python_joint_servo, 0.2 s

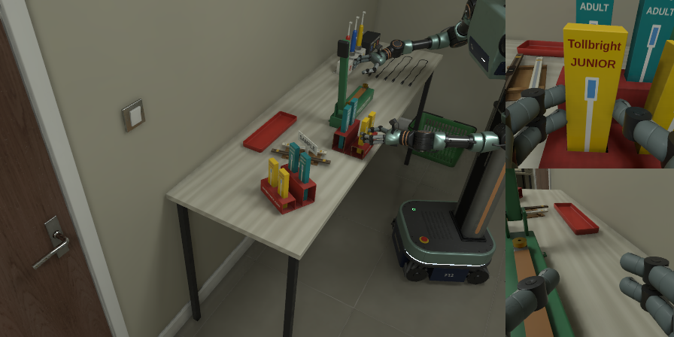R joints -17 47 105 115 -22 6, 537 -314 169, 82 52 -24, 56 -81 17, 51, tips 0 -35 146, 12 34 147, -12 34 147. L joints -9 13 98 80 -30 21, 568 194 107, 85 -48 -21, -49 -87 1, 35, tips 0 26 146, 12 -26 146, -12 -26 146. Torso joints 801. Base. Camera 952 1785 1130, 5 -79 -61, -100 -6 0
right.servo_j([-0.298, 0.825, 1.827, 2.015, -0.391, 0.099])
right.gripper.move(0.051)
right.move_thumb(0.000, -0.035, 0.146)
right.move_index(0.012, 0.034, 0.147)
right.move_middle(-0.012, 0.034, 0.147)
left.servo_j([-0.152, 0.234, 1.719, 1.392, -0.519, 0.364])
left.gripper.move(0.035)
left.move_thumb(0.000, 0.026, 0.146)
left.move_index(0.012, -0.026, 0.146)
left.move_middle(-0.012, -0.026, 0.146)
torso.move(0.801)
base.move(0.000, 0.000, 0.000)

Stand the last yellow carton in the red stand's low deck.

right.gripper.move(0.052)
left.servo_j([-0.152, 0.231, 1.699, 1.419, -0.517, 0.329])
left.gripper.move(0.020)
left.move_thumb(0.000, 0.016, 0.143)
left.move_index(0.012, -0.018, 0.145)
left.move_middle(-0.012, -0.017, 0.144)
